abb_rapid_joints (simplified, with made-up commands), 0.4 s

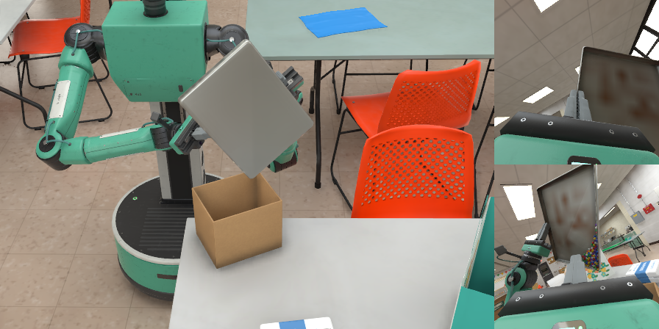R joints 61 7 -72 100 -49 -31 -59, 601 220 324, 57 71 42, 82 -46 -33, 0. L joints 35 22 13 116 -130 19 -65, 630 397 504, 70 -12 71, 40 -75 -52, 3. Torso joints 512. Camera 2031 394 1275, -80 -5 -59, -4 100 -3
T_ROB_R: MoveAbsJ [61.0,7.4,-72.5,99.5,-48.8,-31.4,-58.8], v10, fine, tool0;
T_ROB_R: g_MoveTo 0.0;
T_ROB_L: MoveAbsJ [34.7,22.1,12.5,115.5,-129.8,19.1,-65.0], v10, fine, tool0;
T_ROB_L: g_MoveTo 2.7;
Set_torso [512.1];

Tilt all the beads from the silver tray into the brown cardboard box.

T_ROB_R: MoveAbsJ [61.4,-0.3,-73.6,96.7,-38.1,-47.3,-65.9], v80, fine, tool0;
T_ROB_R: g_MoveTo 0.1;
T_ROB_L: MoveAbsJ [31.7,9.6,12.7,123.5,-146.6,16.1,-71.3], v150, fine, tool0;
T_ROB_L: g_MoveTo 0.2;
